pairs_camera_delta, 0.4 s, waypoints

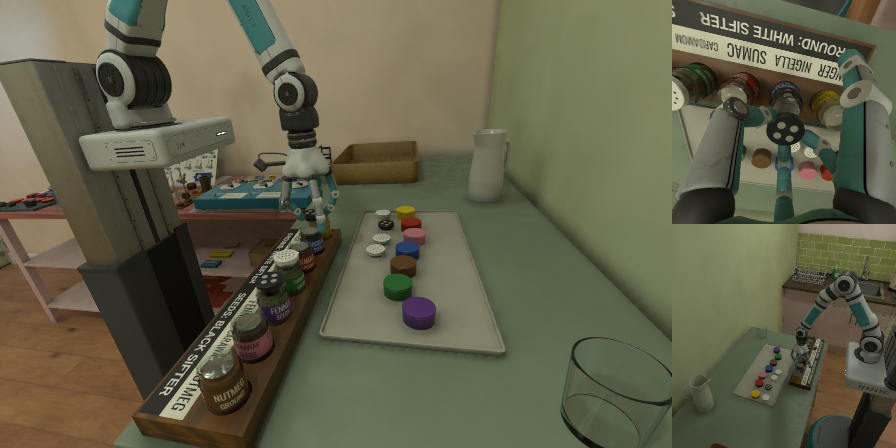R -55 -27 701, 9 91 40, 81 -30 50, 40, tips 0 -27 145, 92 -29 144, 17 24 146, -16 23 145, -89 -29 145. Base. Camera 390, -9 -91 -40

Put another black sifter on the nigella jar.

position x=-7 y=+3 z=+5 rotation rx=+0.7 ry=+3.4 rz=+1.6 grip=-15 thumb thumb_x=+0 thumb_y=+21 thumb_z=-11 index index_x=-1 index_y=+0 index_z=+0 middle middle_x=-13 middle_y=-19 middle_z=-11 ring ring_x=+12 ring_y=-18 ring_z=-11 little little_x=+0 little_y=+0 little_z=+0 | base forward=+0 left=+0 turn_left=+0.0
